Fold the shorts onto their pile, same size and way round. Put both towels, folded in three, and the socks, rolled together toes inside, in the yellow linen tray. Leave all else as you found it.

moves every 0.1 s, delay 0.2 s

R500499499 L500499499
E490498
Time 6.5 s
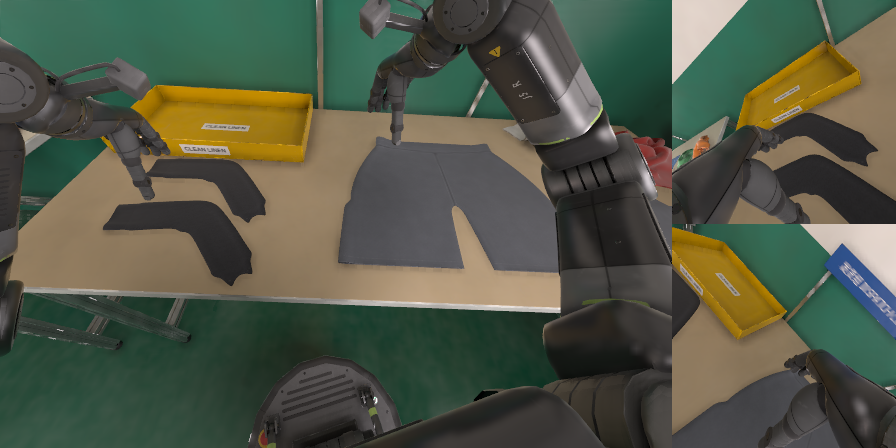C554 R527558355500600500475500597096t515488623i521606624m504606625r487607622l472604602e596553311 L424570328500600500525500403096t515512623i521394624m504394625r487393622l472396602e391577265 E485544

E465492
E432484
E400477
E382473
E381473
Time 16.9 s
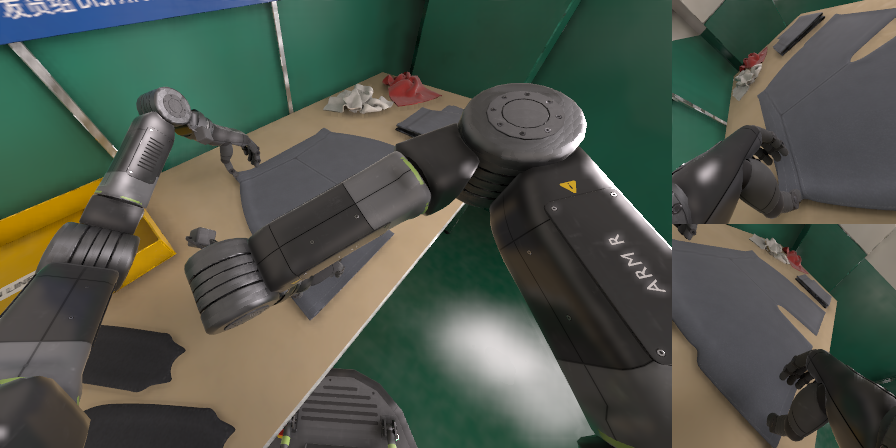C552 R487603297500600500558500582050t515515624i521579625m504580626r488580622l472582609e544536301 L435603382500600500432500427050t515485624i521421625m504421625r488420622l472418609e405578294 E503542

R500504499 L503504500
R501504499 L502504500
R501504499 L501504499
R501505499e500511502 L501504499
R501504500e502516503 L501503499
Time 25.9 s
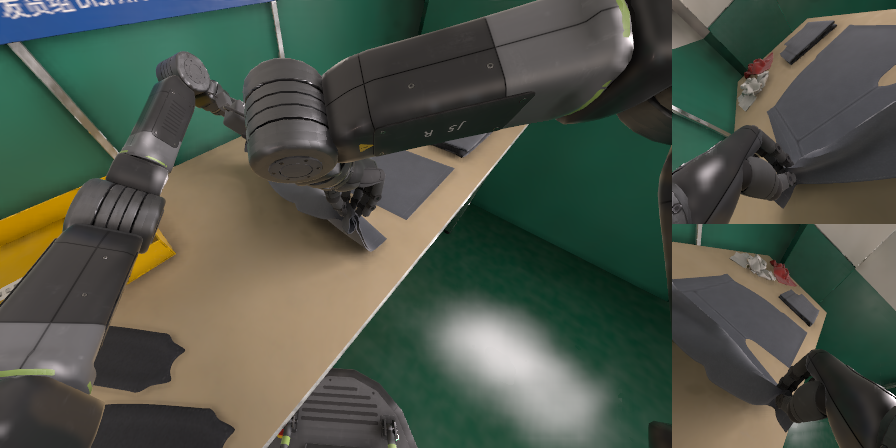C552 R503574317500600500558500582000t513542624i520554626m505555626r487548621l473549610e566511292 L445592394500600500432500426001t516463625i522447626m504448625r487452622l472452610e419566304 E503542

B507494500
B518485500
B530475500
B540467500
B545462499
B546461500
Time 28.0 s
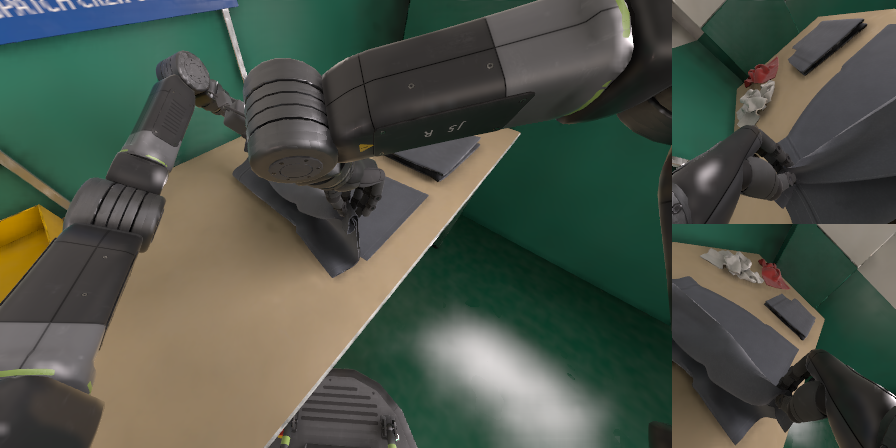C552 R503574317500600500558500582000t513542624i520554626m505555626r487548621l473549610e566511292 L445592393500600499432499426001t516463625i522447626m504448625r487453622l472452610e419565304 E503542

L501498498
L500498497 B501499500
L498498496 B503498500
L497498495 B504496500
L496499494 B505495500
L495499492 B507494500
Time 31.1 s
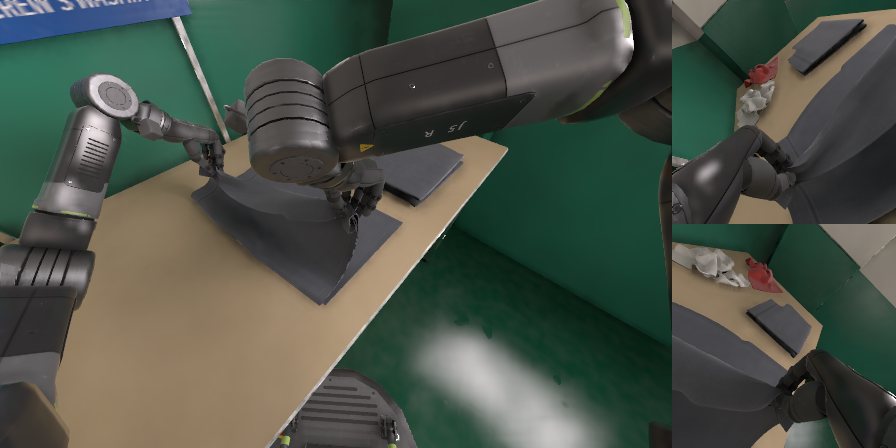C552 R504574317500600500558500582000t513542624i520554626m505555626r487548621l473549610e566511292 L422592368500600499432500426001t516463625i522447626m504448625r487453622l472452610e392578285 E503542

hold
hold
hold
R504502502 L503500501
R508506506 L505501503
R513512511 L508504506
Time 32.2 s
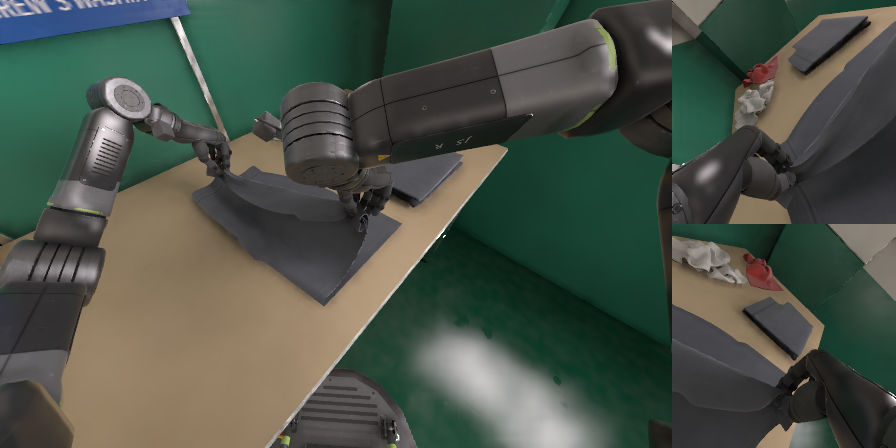C552 R509580323500600500558500582000t513542624i520554626m505555626r487548621l473549610e572516294 L425595372500600499432499426001t516463625i522447626m504448625r487453622l472452610e395579287 E503542

R513520511 L508509506
R512520510 L508509507
R512521508 L508509506
R511522508 L507509505
R510524507 L507511505
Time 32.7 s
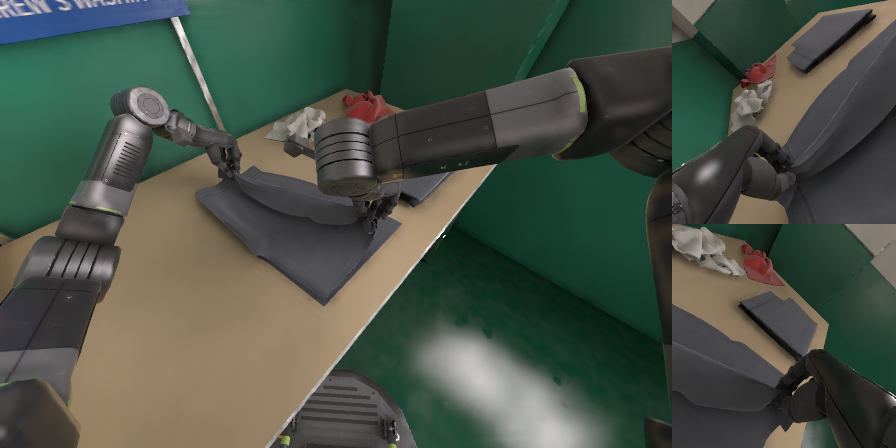C552 R516591329500600500558500582000t513542624i520554626m505555626r487548621l473549610e576522296 L429600376500600500432500427001t516463625i522447626m504448625r487453622l472452610e399580290 E503542

R509524507 L506511504
R508522506 L506511503
R507520505 L504509503
R505515503 L504507502
R504510501 L503504501
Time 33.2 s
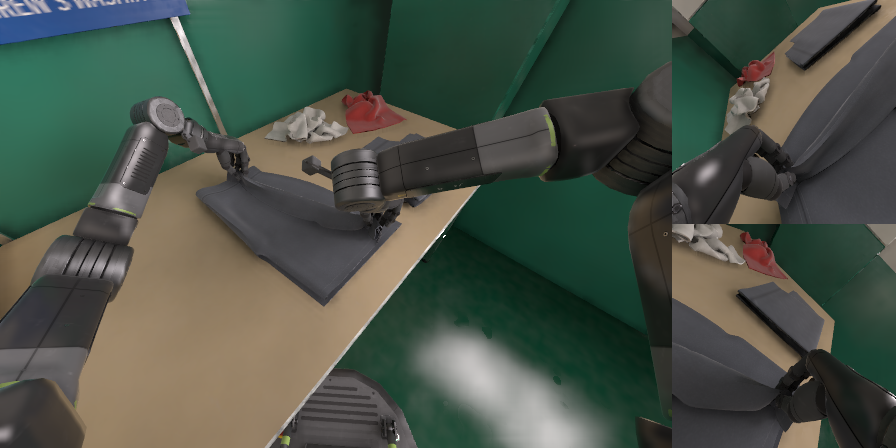C552 R520603333500600500558500582000t513542624i520554626m505555626r487548621l473549610e579529297 L432606379500600500432500427001t516463625i522447626m504448625r487453622l472452610e402582291 E503542

R502504500
R501501499 L501500499
hold
R501499499500499500500
hold
hold
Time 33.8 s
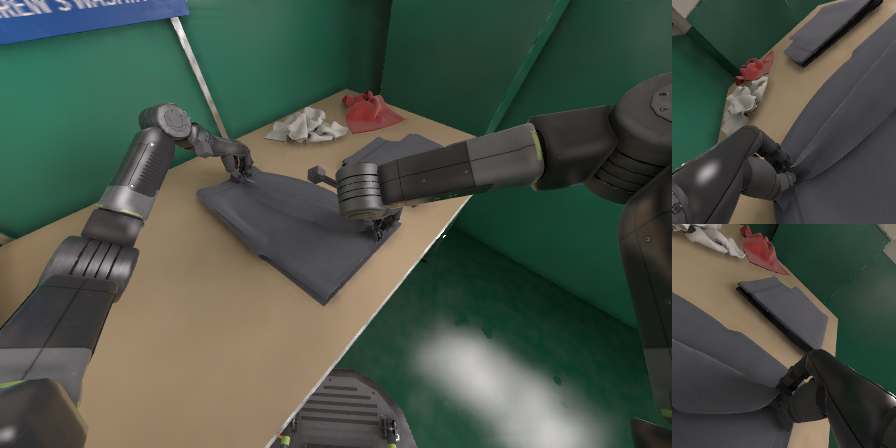C552 R521608335500600500558500582000t513542624i520554626m505556626r487548621l473549610e579532298 L433608379500600500432500427001t516463625i522447626m504448625r487453622l472452610e403583291 E503542

R502499499t506526487i500484493m500493496r500502500l499503500 L502499500t502470486i497517492m501507496r500498500l500497500
R503499500t504508495i500498497m500502498r499511501l497512501 L502499501t500487494i498501498m500496499r499489501l498489501
R504500501t502487500i500515500m500511499r499521501l498519501 L503498501t499508499i499487499m500486500r499479501l499477501
R503499502t501479501i499515500m500511499r499525501l501523500 L503498502t499516500i500483499m500482500r499475501l501478500
R503499502t501477502i499517500m500515500r501515499l502515499 L503498502t499520501i500483499m500483500r501485499l501487499
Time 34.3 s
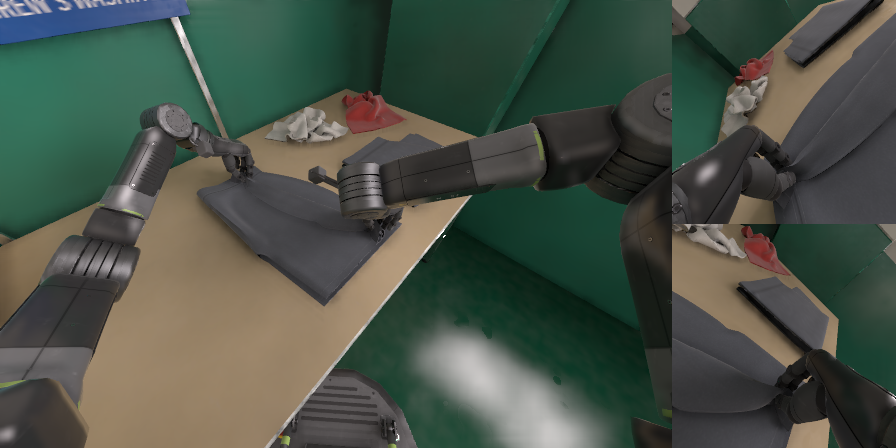C552 R522608335500600500557500582000t514542623i522556625m504558625r487554622l471556610e579532298 L433609380500600500432500427003t516462624i521444626m504444625r487447622l471445610e403583292 E503542

R503499502t500487501i499509500m500509501l502506499 L503498501i500490500m500491500l502494498
R503499501t500496501i499504500m500505501l501502499 L503498501i500497500m500498500r501499499l501497499
R503499501t500501500 L503499501t500504500
R503499501i500499500m500499500 L503499501i500501500l500499500
R503499502 L503499501t499501500
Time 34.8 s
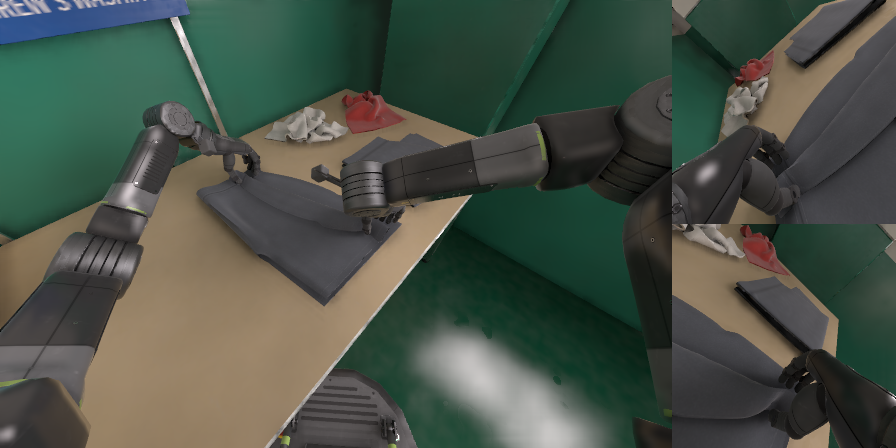C552 R523609336500600500557500582038t515520625i521573626m504573625r488573621l473574609e580532298 L434608381500600500432500427039t515481624i521427625m504427625r487427622l473426609e404582292 E503542

R503499502 L503498501t499499500
R503499502 L503498501t500497500
R503499501 L503498501
R503499501 L503499501
L502499501
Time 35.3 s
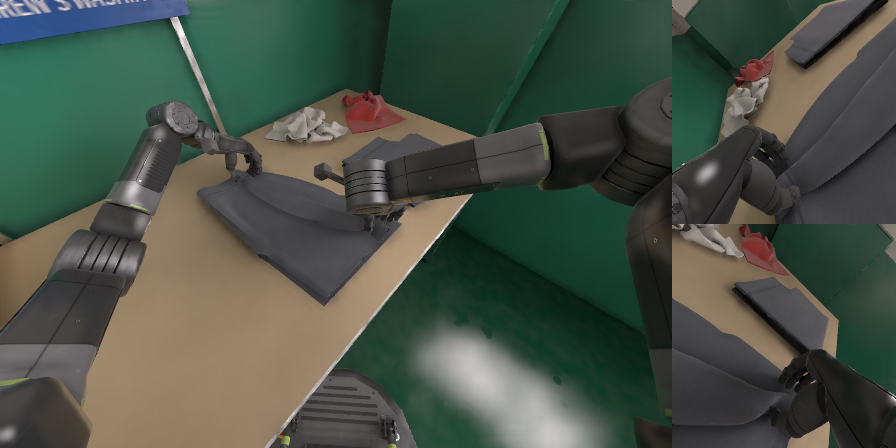C552 R524609338500600500557500582036t515522624i521573626m504572625r488573621l473575609e581532298 L435608382500600500432500427038t515481624i521428625m504428625r487427622l473425609e405582293 E503542

Lt500499500
L501498499
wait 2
R503500502 L503500502
R506501506 L506501505
R508501507500501501500 L509501507501500500500
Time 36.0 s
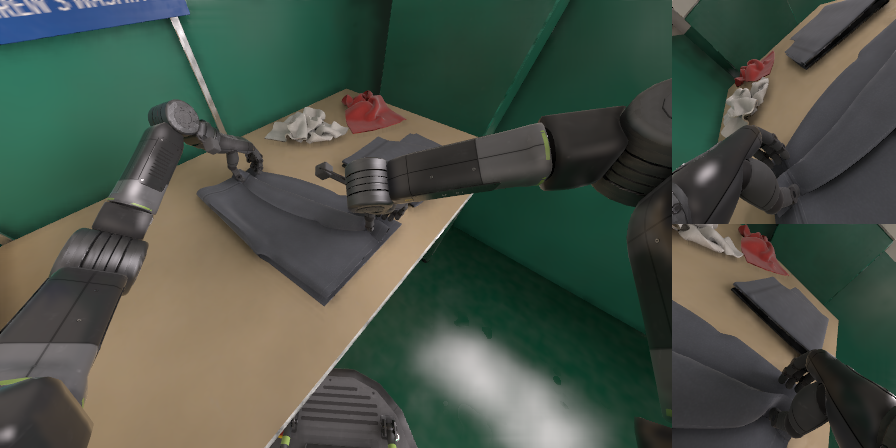C552 R524609338500600500557500582036t515522624i521573626m504572625r488573621l473575609e582532297 L436608383500600500432500427037t515479624i521428625m504428625r487427622l473425609e406582294 E503542

R509501506 L509500507
R508500506 L508499506t500499500
R507499506 L508499506
R507499506 L508499507
R507499506 L508499507
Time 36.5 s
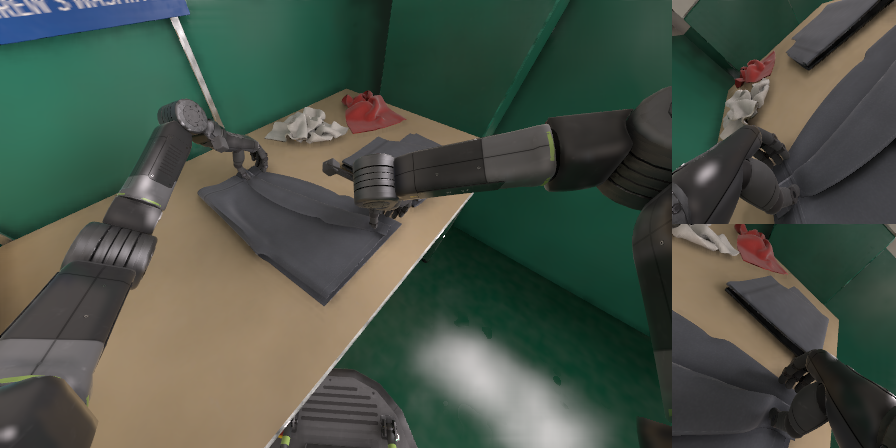C552 R527609341499600500558501582036t515521624i521573626m504572625r488573621l473575609e584533297 L439609386500600500432500427037t515480624i521428625m504428625r487427622l472425609e410580296 E503542

R507499506 L508498507t500498500
R507499505 L508498507
R507499505 L508499507
R506499505 L508499507
R506499505 L507499507
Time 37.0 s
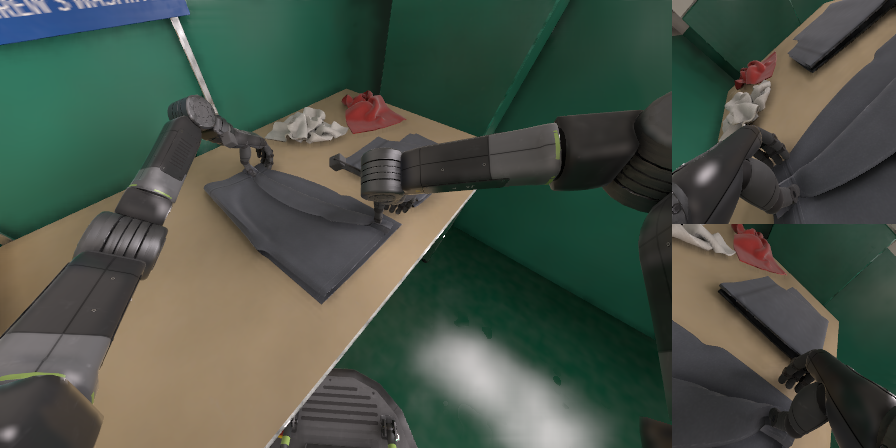C552 R531609345499600500558501582036t515521624i521573626m504572625r488573621l473575609e586533296 L443609390500600500432500427037t515479625i521428625m504428625r487427622l472425609e415578300 E503542

R506499504 L508499507
R507499504 L508499508t499498499
R506499504 L508499507
R504499502 L504499504
hold
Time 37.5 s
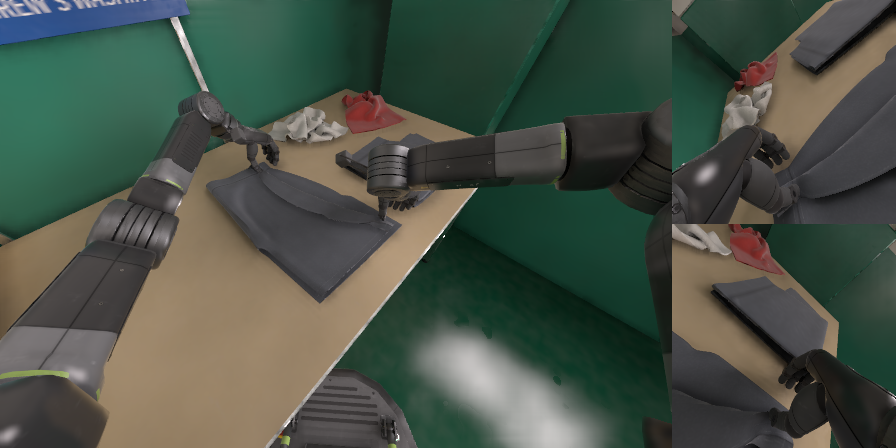C552 R533609348499600500558501582036t515521624i521573626m504572625r488573621l473575609e587534296 L446609395500600500432500427036t515479625i521428625m504428625r487427622l472425609e420574303 E503542

hold
Lt500499500
hold
hold
Lt500499501
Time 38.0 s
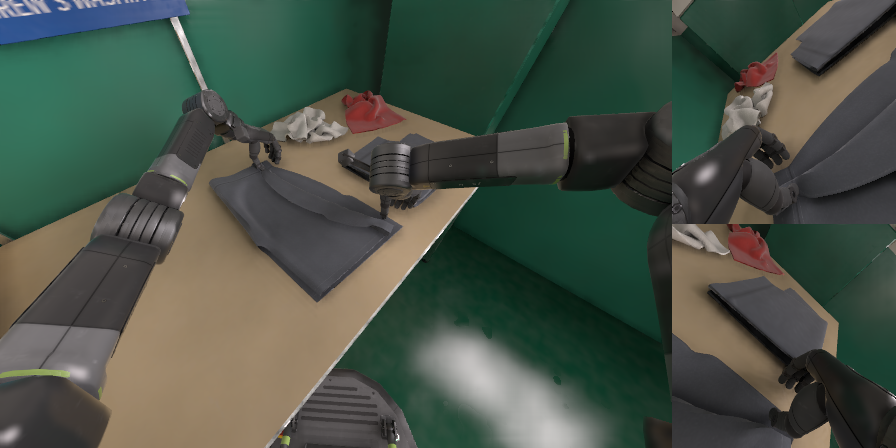C552 R534609348499600500558500582036t515521624i521573626m504572625r488573621l473575609e588534295 L447609396500600501432500427035t515478624i521428625m504428625r487427622l472425609e422573304 E503542

Lt500500501
L500499499
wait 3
R500492499 L500494497
R500485498 L500489495
R499476497501499499500e500486496 L499482492500499500500t500500499
R499472497e499482495 L499479489
R499471497e499483495 L498478486
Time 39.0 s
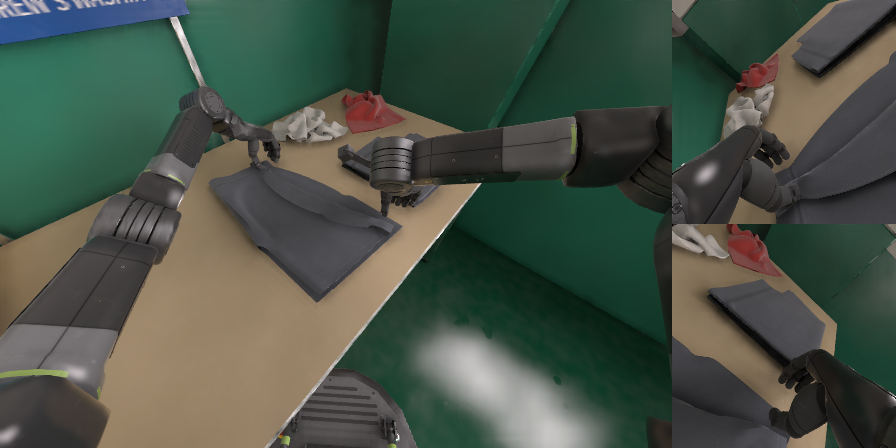C552 R534606348499600500558500582036t515521624i521573626m504572625r488573621l473575609e588532295 L447607395500600500432500427036t515478625i521428625m504428625r487427622l472425609e421573303 E503542

R500475497e501488496 L497482484t500501500
R502477496 L497483481
R503478495 L497484478
R503479495 L497484475
R504481494 L496485472
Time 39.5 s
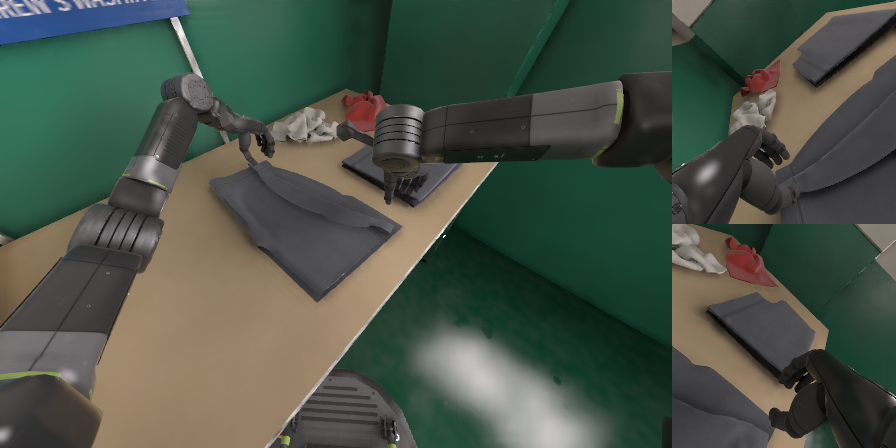C552 R534594347500600501557499582036t515521624i521573626m504572625r488573621l473575609e589525292 L446598389500600501432500426036t515479624i521428625m504428625r487427622l472425609e414575300 E503542

R505482494 L495487468
R505484493 L495488467
R505487493 L495490467
R506491494 L496493469e481504485
R505494495 L496495475e484502488
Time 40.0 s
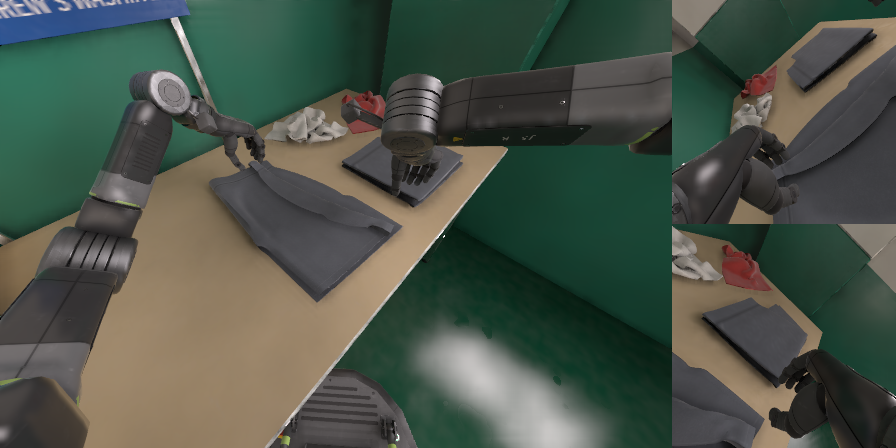C552 R536585344500600501557499582036t515521624i521573626m504572625r488573621l473575609e592520289 L443592374500600501433501426036t515479624i521428625m504428625r487427622l472425609e404579293 E503542

R503495496 L498497482
R502498498 L499498491
hold
hold
R501499499 L501499499
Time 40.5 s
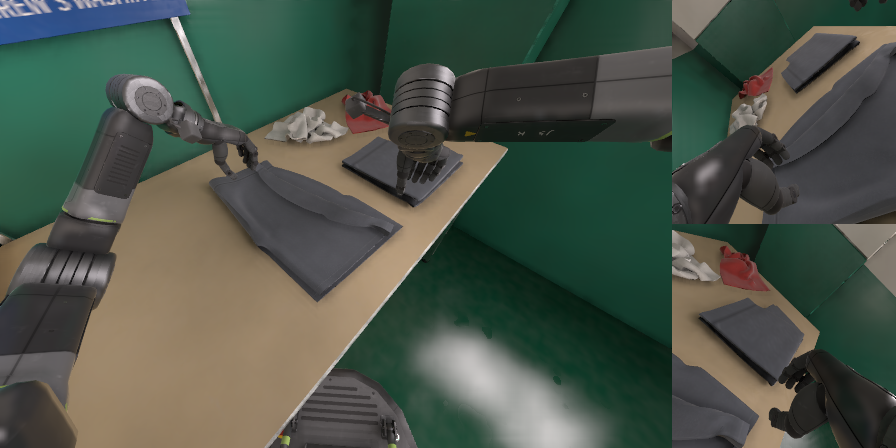C552 R538582343500600501557499582036t515521624i521573626m504572625r488573621l473575609e594519287 L441590364500600501432501426036t515479624i521428625m504428625r487427622l472425609e396581287 E503542

hold
R495499497501501499500t500494500i500505500m500506500r500506500l500505500 L502499498t500506500i500494500m500494500r500494500l500494500
R484499493503501498500t500489500i500511500m500511500r500511500l500511500 L503499497502500498500t500512500i500488500m500488500r500488500l500490500
R469501490505501496500t500484500i500516500m500516500r500514500l500515500 L504500497504500496500t500516500i500484500m500484500r500486500l501487500
R458503487507502495500r500512500 L505502497507500494500r500489500
R454507487508503494500 L508504498508501493500
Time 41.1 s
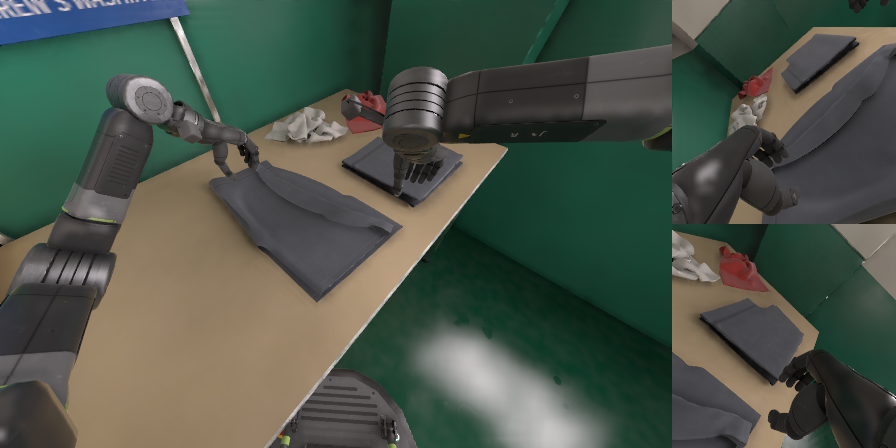C552 R535582342502600502558497582046t515517624i521577626m504577626r488578621l473580609e591519288 L442590363501600501432502426047t515484624i521422625m504422625r487422622l472420609e396582287 E503542

R457510489509503493500l500502500 L509506499508501492500r500497500l500497499
R464512492509503493500l500500501 L510507501508500492500
R469514494508503494500l500501500 L511509502508500492500
R474517496508503494500 L512510503508500493500
R479518498509502494500l500501500e462520509 L511511505508500493500
